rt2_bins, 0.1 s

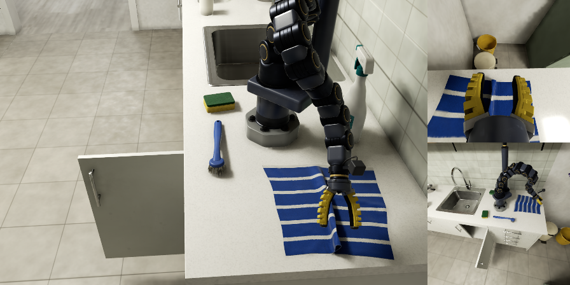R 268 357 999, 63 45 -63, 61 -79 4, 48. Camera 879 548 1680, -58 -52 -62, -66 75 -1

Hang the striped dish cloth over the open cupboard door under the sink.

0 124 126 114 131 126 126 120
